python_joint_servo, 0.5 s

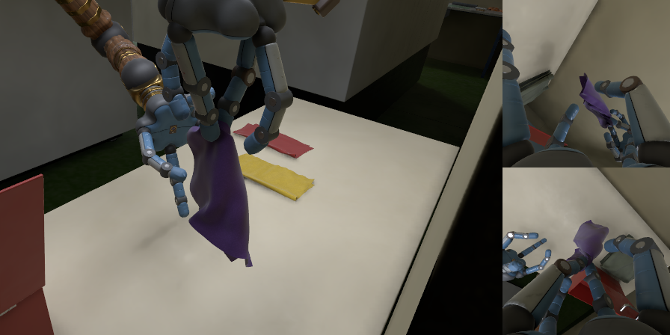R joints 6 86 -75 70 81 -103 160, 761 87 409, 0 -1 -100, -14 -99 1, 0, tips 0 -10 181, 58 0 179, 1 7 183, -58 0 179. L joints 102 47 -123 129 12 -26 -63, 646 210 245, 87 -41 -28, 43 90 0, 50, tips 0 35 179, 146 0 158, 0 -35 179, -146 0 158. Torso joints 453. Base. Camera 1001 -267 598, -40 77 -50, 85 51 9
right.servo_j([0.111, 1.501, -1.307, 1.217, 1.407, -1.795, 2.792])
right.gripper.move(0.000)
right.move_thumb(0.000, -0.010, 0.181)
right.move_index(0.058, 0.000, 0.179)
right.move_middle(0.001, 0.007, 0.183)
right.move_ring(-0.058, 0.000, 0.179)
left.servo_j([1.781, 0.815, -2.144, 2.249, 0.210, -0.446, -1.106])
left.gripper.move(0.050)
left.move_thumb(0.000, 0.035, 0.179)
left.move_index(0.146, 0.000, 0.158)
left.move_middle(0.000, -0.035, 0.179)
left.move_ring(-0.146, 0.000, 0.158)
torso.move(0.453)
base.move(0.000, 0.000, 0.000)

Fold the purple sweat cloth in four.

right.move_thumb(0.000, 0.017, 0.164)
right.move_middle(0.000, -0.033, 0.155)
right.move_ring(-0.057, 0.000, 0.179)
